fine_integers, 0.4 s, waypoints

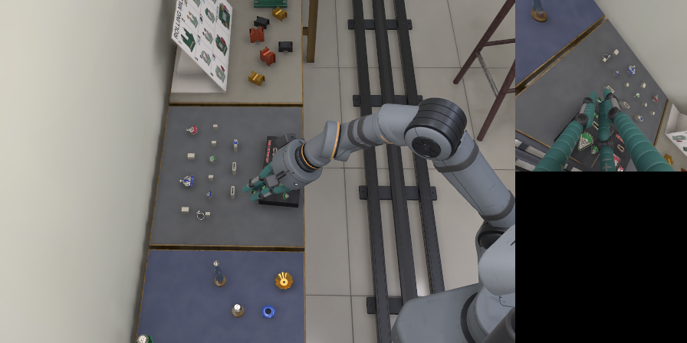R 529 394 66, 22 58 -79, 23 75 62, 17. Base. Camera -232 526 1345, 53 -10 -84, -23 -97 -3
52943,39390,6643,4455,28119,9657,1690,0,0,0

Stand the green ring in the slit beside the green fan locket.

54080,37101,6410,4372,26320,13196,822,-2,-4,0
